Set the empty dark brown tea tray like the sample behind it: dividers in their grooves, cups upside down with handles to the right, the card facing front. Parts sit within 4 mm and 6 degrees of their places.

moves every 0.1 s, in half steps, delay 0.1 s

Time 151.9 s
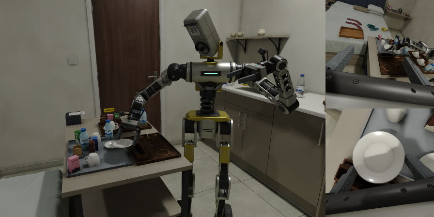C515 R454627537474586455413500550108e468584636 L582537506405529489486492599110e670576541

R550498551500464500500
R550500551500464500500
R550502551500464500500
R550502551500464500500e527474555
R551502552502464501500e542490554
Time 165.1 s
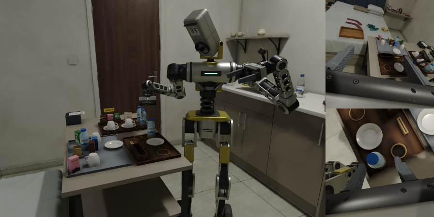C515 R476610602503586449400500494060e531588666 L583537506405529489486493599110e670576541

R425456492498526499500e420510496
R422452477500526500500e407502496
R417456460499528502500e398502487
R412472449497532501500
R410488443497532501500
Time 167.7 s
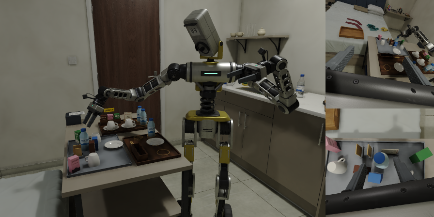C515 R393611558454582466441500581060e463581631 L583537506405529489486493599110e670576541

R487562491
R487558491
R490552490
R488544489
R487534491
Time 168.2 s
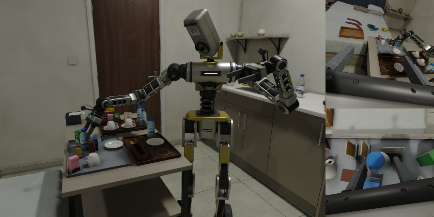C515 R389628555454582466441500581060e464584626 L582537506405529489486493599110e670576541

R491518495
hold
hold
R501498498500500500484
hold
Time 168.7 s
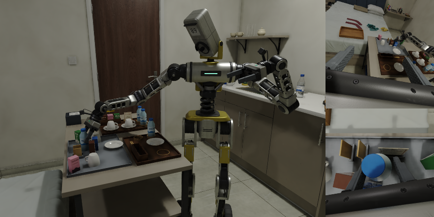C515 R387632554454582466441500581060e464584624 L582537506405529489486493599110e670576541

R500500500
hold
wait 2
R500474500
R500444500
R498414499
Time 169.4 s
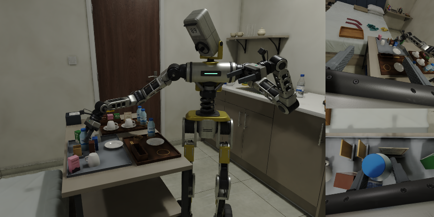C515 R388630554454582466441500581047e464584625 L582537506405529489486493599110e670576541

R502398501e484474505
R502388501
R502388501
R502388501500498500500
R504388502
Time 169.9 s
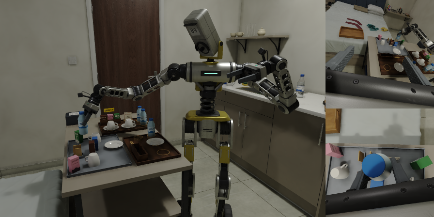C515 R388600554454582466441500581047e458574626 L582537506405529489486493599110e670576541

R507390504500498500500
R509390505500498500500
R515390506500496500500
R524400510500492500500
R546446520500486500500
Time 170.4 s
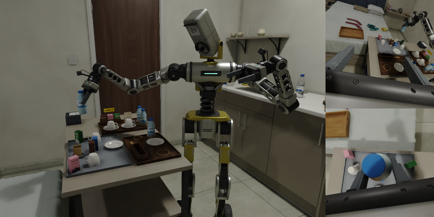C515 R391570556455582465438500579047e453563624 L582537506405529489486493599110e670576541

R567498531500478500500
R580538538500474500500
R584558538500474500500
R584566538500474500500
R582568537500474500500
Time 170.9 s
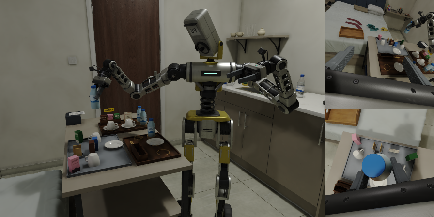C515 R410574565463582456423500564047e464581632 L582537506405529489486493599110e670576541

R583570535500476500500e573558555
R585570536501476498500e578542566
R584568538501476498500e585538561
R582568537500476500500
R582568537500474500500
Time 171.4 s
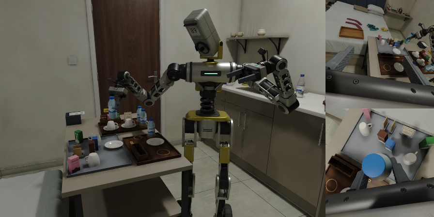C515 R430591573473582449412500547047e481592644 L582537506405529489486493599110e670576541

R582568537501474498500
R581566539501476498500
R581568536500476500500
R573570532500478500500
R564570529501482498500
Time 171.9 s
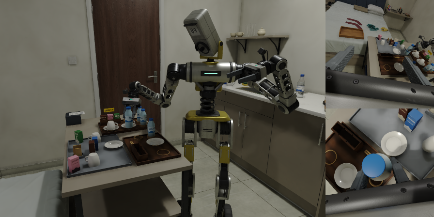C515 R454612584486582444403500523047e516598657 L582537506405529489486493599110e670576541

R547564523501488498500
R529552513500492500500e554502497
R514530508
hold
hold
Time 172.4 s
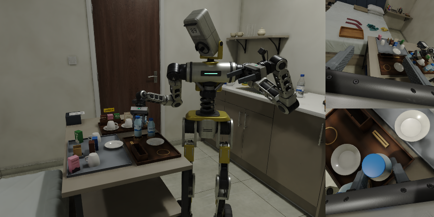C515 R464625588491582443401500515047e528597657 L582537506405529489486493599110e670576541

hold
hold
R500508500
R500516500
R500518500
R500516500
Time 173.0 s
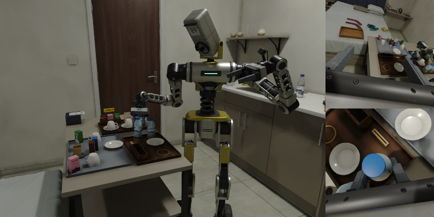C515 R463627589491582443401500515047e529598657 L582537506405529489486493599110e670576541

R500516500
R500514500
R500508500
hold
hold
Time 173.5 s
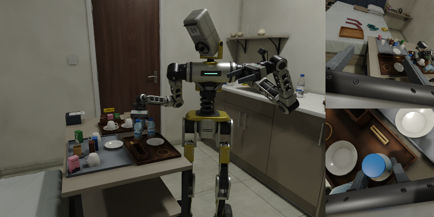C515 R463630589491582443401500515047e529598656 L582537506405529489486493599110e670576541

R500498500500500500513
hold
hold
hold
hold
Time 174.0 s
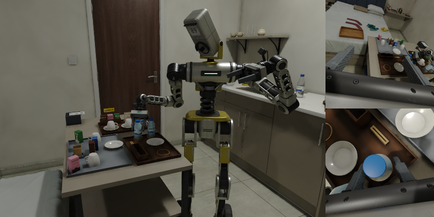C515 R463630588491582443401500515060e529598656 L582537506405529489486493599110e670576541

hold
R503478515
R504450527
R498424524
R489408512
R481398506e435482520
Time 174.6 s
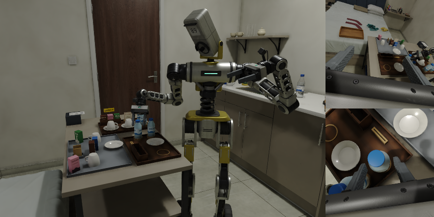C515 R464620593491582443401500515060e528594660 L583537506405529489486493599110e670576541

R475394500498504499500
R468396492498506499500
R458406485500510500500
R437442469500520500500
R419482452500530500493
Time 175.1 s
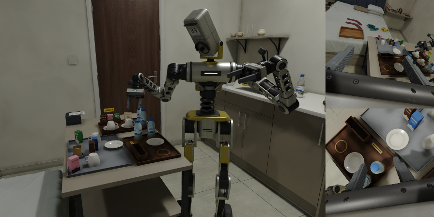C515 R454591591488582444402500521060e501587663 L582537506405529489486493599110e670576541

R412514440498536499500
R412530435500538500489
R415538434499538502500
R418540433499540502487
R423542432500540500500
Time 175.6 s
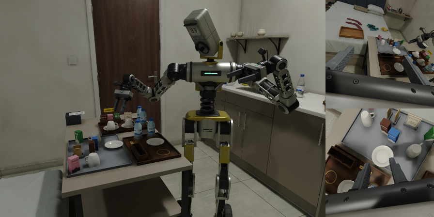C515 R434596576473582450413501549042e485587655 L582537506405529489486493599110e670576541

R425544428500538500492
R424544430499538502500
R423544432499538502500
R421544435499538502500
R418544436500536500500
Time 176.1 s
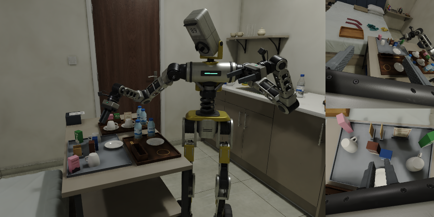C515 R411608556456582464438501579021e468585633 L582537506405529489486493599110e670576541

R421550440500534500500
R429558446499530502500
R446560460501522503500e475480441
R466556475502512501500e478474465
R483534489e488484484
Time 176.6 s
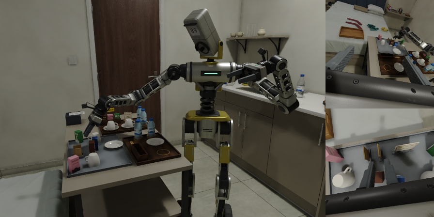C515 R393622543447582478462500592021e459580615 L582537506405529489486493599110e670576541

R496514495e497496496
R501502498499500502500
hold
hold
R490516497500502500500
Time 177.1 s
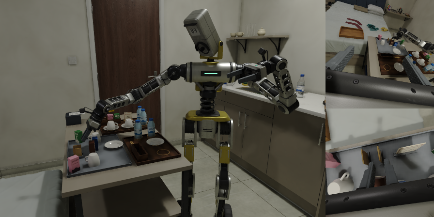C515 R391625542447582479463500593021e459580615 L582537506405529489486493599110e670576541

R481532492
R479538489501502498500e500500470
R481534490500502500500e495492475
R481528492
R484522496
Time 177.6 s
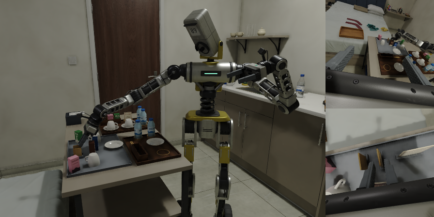C515 R387633540446582480465500594021e459580608 L582537506405529489486493599110e670576541

R490514497
hold
hold
R502500501500500500479
hold
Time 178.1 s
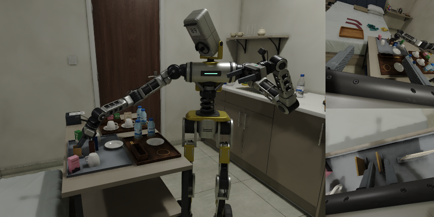C515 R385636539446582480464500593021e459580606 L582537506405529489486493599110e670576541

R500500500
hold
hold
hold
R500478500
R500454500
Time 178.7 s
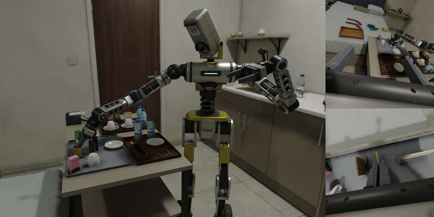C515 R385635539446582480465500593003e459580606 L582537506405529489486493599110e670576541

R504428500
R514414499
R534414495
R558426493
R580452490e501498528
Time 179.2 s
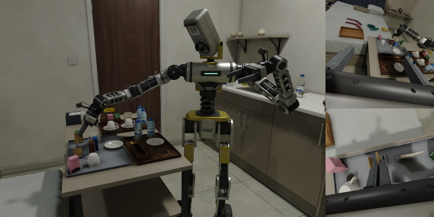C515 R392613538446582479464500593003e455572614 L582537506405529489486493599110e670576541

R597478488e509514521
R604494487
R605498486
R605502486
R607508487e504510497
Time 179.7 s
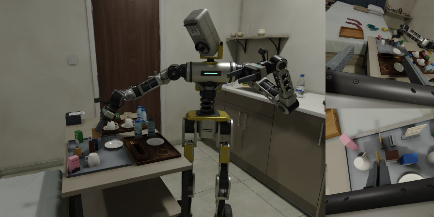C515 R417610535446582480464500593003e457575617 L582537506405529489486493599110e670576541

R605510486e496496491
R605510486499500497500e491484484
R605510486e487480473
R605512486e490486463
R605510486e499502454
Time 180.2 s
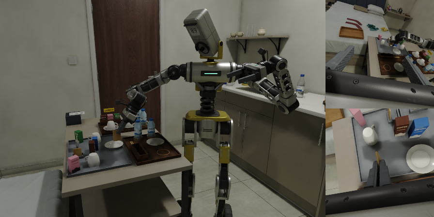C515 R448612531446582479465500594003e455573611 L582537506405529489486493599110e670576541

R604510487e508512447
R598520486e511516445
R586532487e514516448
R564540491e513514462
R539542496e510510478
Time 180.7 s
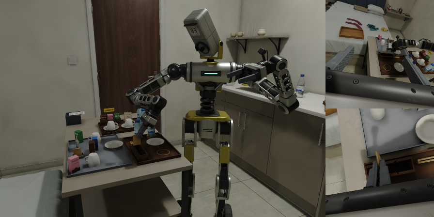C515 R472619528446582479465500594003e459577598 L582537506405529489486493599110e670576541

R517528498500498500500e504506493
hold
hold
hold
R497504501
R495506504e493488501
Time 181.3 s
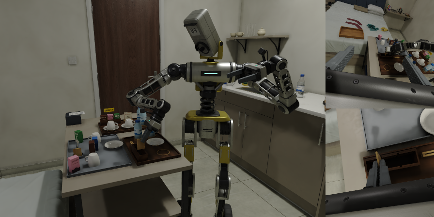C515 R474622528447582479464500593003e459578597 L582537506405529489486493599110e670576541

R495508504e491484500
R499510502e494488499
R497508501
R496504500
R499504497
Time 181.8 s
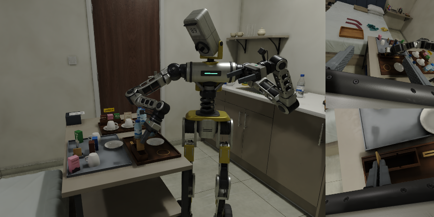C515 R473624529447582479464500593003e458575597 L582537506405529489486493599110e670576541

R504502493e501498489
R506500497e497492489
R506500506e495490497
R502502508
R497502505
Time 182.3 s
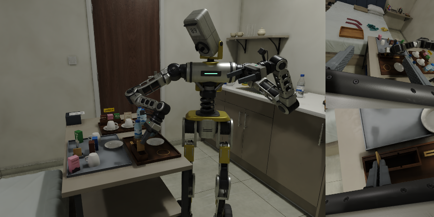C515 R474625529446582479464500593003e457574595 L582537506405529489486493599110e670576541

R494502499
R495502493
R498506495
R500506500
R501504503
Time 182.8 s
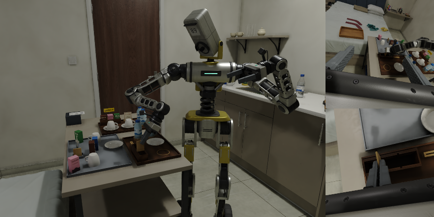C515 R474625528446582479464500593003e457574595 L582537506405529489486493599110e670576541

hold
hold
R500514500
R500528500
R500534500
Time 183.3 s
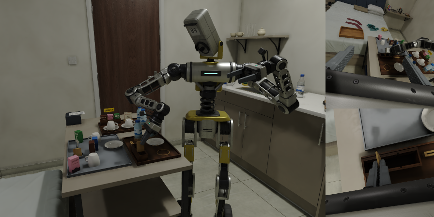C515 R474628529447582479464500593003e458575596 L582537506405529489486493599110e670576541

R502532501
R502526501
R500518500
R500510500501500498500
hold
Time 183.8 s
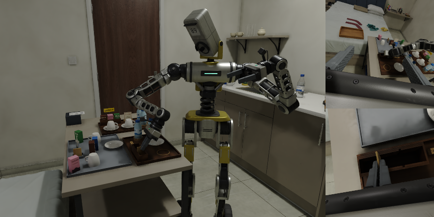C515 R474634529446582479464500593003e459577596 L582537506405529489486493599110e670576541

hold
R500500500500500500517
hold
hold
hold
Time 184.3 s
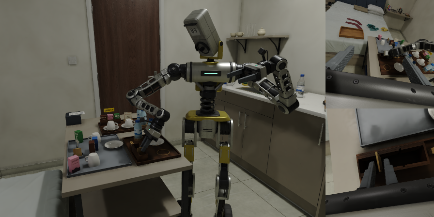C515 R474635529447582479464500593020e459577596 L582537506405529489486493599110e670576541

hold
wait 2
R511478506
R519456510
R507436508
R481428506
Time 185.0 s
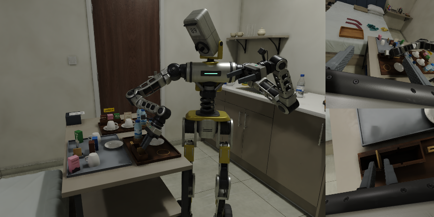C515 R476628530447582479464500593020e458575596 L582537506405529489486493599110e670576541

R446440503
R419462502
R404478501
R400488501
R398494500
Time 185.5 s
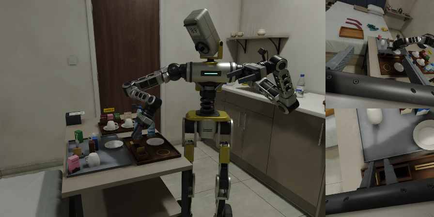C515 R458616531447582479464500593020e450560605 L582537506405529489486493599110e670576541

R398496500
R399498503
R399498503500498500500
R398498500
R398500500
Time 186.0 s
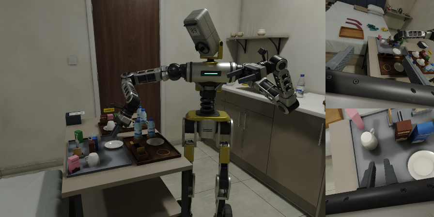C515 R430616531447582479464500593020e448550611 L582537506405529489486493599110e670576541

R399502503
R399506503
R404516501
R411530500
R436542500
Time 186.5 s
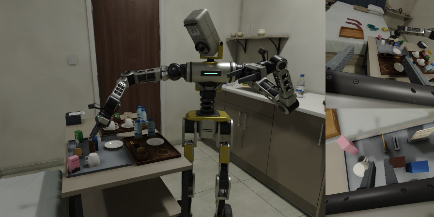C515 R405617531447582479464500593020e448551610 L582537506405529489486493599110e670576541

R463544501
R487530500
hold
hold
R500500500
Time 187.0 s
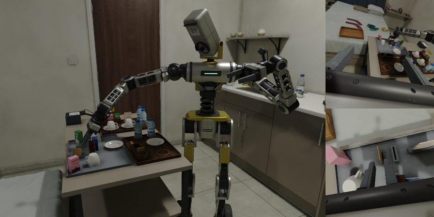C515 R395625532447582479463501593020e450557607 L582537506405529489486493599110e670576541

R498502499
R491514495500502500500
R481528492
R478536490500502500500
R477534492
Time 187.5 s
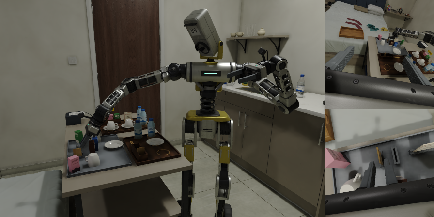C515 R393629531447582479464500593020e451560604 L582537506405529489486493599110e670576541

R481530492
R485524494
R492514498
hold
R500500500
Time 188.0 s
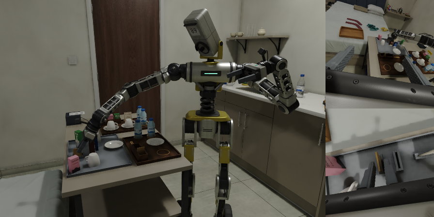C515 R389636529447582480465500594020e453566599 L582537506405529489486493599110e670576541

R500500500500500500480
hold
R500500500
hold
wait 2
R500478500
